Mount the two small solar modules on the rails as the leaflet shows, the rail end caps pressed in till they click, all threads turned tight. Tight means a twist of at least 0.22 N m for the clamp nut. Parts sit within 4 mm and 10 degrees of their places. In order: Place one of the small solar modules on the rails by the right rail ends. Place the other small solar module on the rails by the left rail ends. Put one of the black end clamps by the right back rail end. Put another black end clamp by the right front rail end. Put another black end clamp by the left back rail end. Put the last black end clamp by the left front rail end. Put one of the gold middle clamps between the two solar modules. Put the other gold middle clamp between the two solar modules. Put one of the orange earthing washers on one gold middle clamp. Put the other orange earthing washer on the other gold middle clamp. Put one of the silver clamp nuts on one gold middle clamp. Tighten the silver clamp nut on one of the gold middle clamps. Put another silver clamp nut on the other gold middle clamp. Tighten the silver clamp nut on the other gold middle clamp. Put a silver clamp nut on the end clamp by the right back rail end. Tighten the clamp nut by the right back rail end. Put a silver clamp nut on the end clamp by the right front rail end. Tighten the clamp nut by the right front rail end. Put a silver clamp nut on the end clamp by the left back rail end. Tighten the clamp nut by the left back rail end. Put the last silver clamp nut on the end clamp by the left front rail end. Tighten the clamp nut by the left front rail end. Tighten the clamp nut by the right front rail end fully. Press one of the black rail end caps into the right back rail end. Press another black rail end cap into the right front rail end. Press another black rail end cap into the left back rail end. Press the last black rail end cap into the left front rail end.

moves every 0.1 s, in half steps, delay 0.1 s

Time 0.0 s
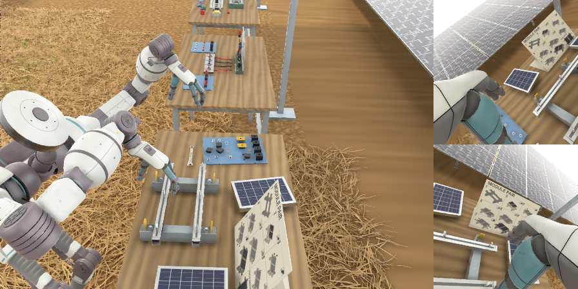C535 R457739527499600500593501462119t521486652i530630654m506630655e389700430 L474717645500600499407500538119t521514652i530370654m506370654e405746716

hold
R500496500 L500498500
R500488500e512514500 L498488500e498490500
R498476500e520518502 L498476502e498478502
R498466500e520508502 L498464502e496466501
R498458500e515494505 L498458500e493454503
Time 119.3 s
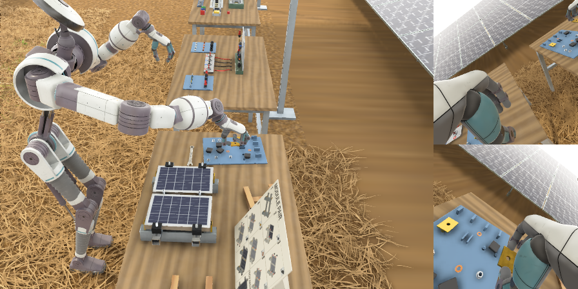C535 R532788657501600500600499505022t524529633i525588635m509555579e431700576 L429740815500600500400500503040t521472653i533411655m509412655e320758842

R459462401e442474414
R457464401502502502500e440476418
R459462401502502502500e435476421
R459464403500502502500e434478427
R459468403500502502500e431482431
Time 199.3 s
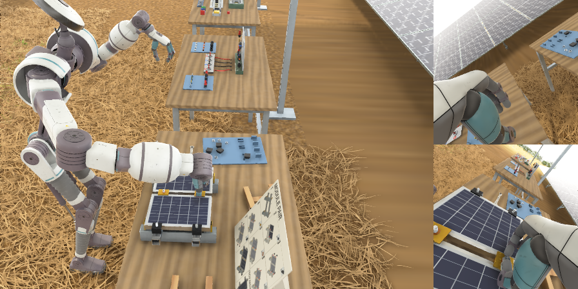C535 R494784567499600499524501597002t525542633i528573635m509555579e387706530 L429740815500600500400500503040t521472653i533411655m509412655e321757842

R498504498502586498500
R498504498502574498500
R498504498500566498500
R496504499500564498500e464478485
R496504499500560498500
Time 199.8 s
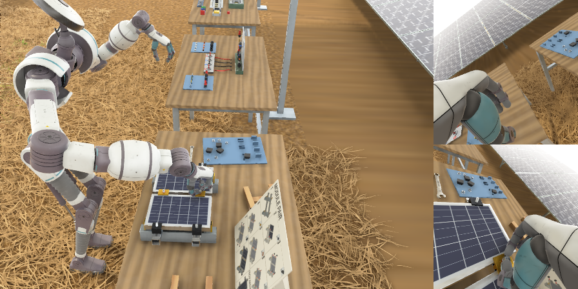C535 R493784566499600500584501553002t525542633i527573635m509555579e368701521 L429740815500600500400500503040t521472653i533411655m509412655e320757842

R498504500500558498500
R498504502500558498500
R498504502500558500500
R498504502500560500500
R498504502498564500500
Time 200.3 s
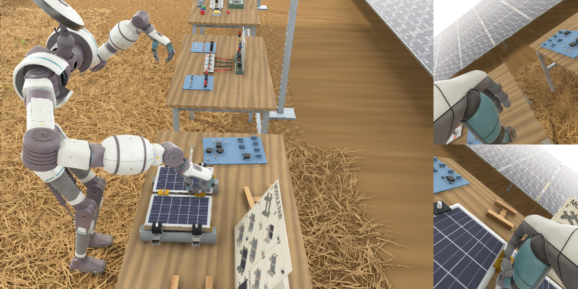C535 R493784566499600501600501510001t525542633i527573635m509555579e365699520 L429740815500600500400500503040t521472653i533411655m509412655e320757842

R498504502498568498500
R498504502498576500500
R498504502500584500500
R497504504500594500500e568506529
R497504504498602500500
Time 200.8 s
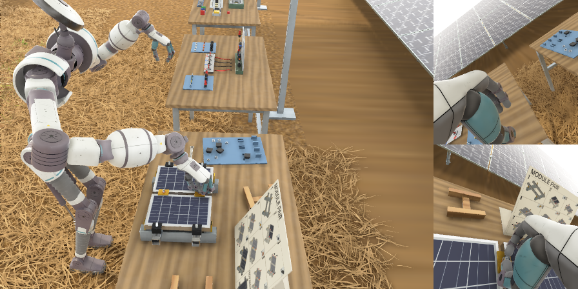C535 R492784566500600502578501438001t525543633i527573635m509555579e374701523 L429740815500600500400500503040t521472653i533411655m509412655e320757842

R499504504498608502500e599508550
R499504504499610504500
R499504504499608504500e596514562
R499504504497608504500
R499504504497608504500
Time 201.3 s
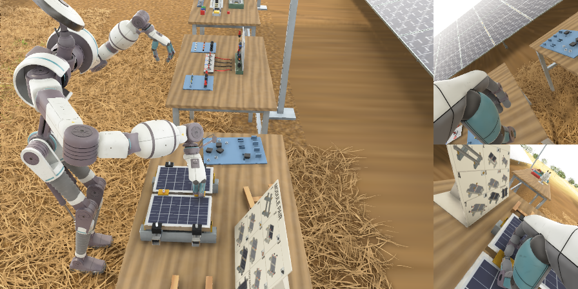C535 R492784566501600501493501400001t525543633i527573635m509555579e397705536 L429740815500600500400500503040t521472653i533411655m509412655e321757842

R499504504499608504500e574512560
R499504504500588502500e560486549
R501502504498562502500e542478536
R500502502500534502500
hold
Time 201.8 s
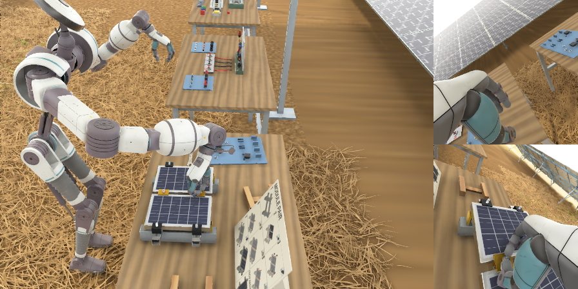C535 R492784567501600500432501427001t525543633i528573635m509555579e409704546 L429740815500600500400500503040t521472653i533411655m509412655e321757842

R500502502500502502500
hold
Rt500509496m500500499
R500500500500492500500t500504499i500496498e500482498
R500496498500482500500t500499500i500500501m500500501e499466496
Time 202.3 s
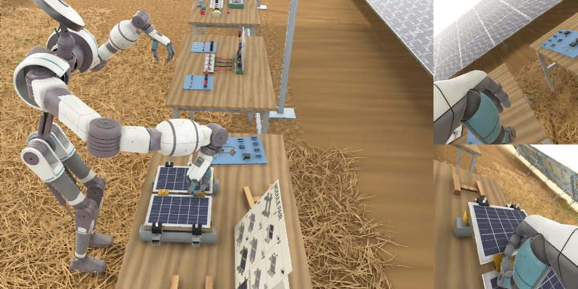C535 R492784567500600500433500426001t525543633i527573635m509555579e409703547 L429740815500600500400500503040t521472653i533411655m509412655e321757842

R500494498500452500500i500501500m500500501
R501494496500418500500t500499500e462466465
R499498496500398500500t500498500i500501499
R498498498500390498500t500498500i500502500
R498502498500388498500m500499504
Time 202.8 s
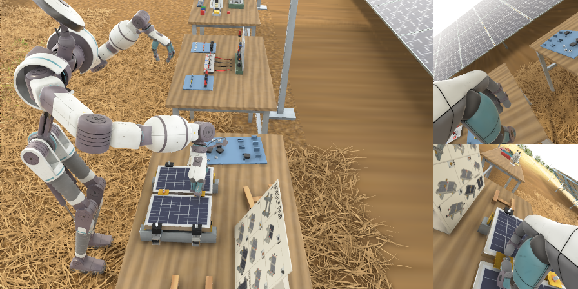C535 R492784566499600500487500401004t525541633i527574635m509555579e403696541 L430740815500600500400500503040t521472653i533411655m509412655e321757842

R501500496500390498500t499499500i499502500m500499508
R503500496500390498500m500499509e401496439
R503500496501390496500m500500507
R500498498501394496500m500500505e405498452
R500498498502402498500
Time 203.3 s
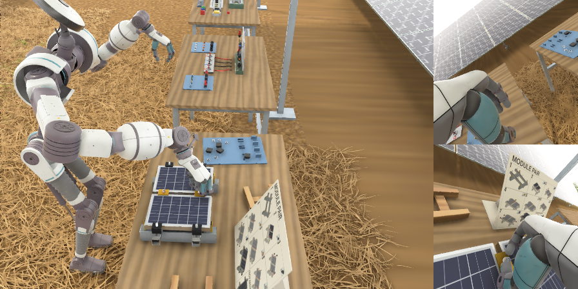C535 R493784566499600499582500442006t524540633i526577635m509554591e376695524 L429740815500600500400500503040t521472653i533411655m509412655e321758842

R502498498502412498500m500500502
R505498497502424498500
R502500498504434499500e470496488
R502500498504438499500
R502498498502440498500
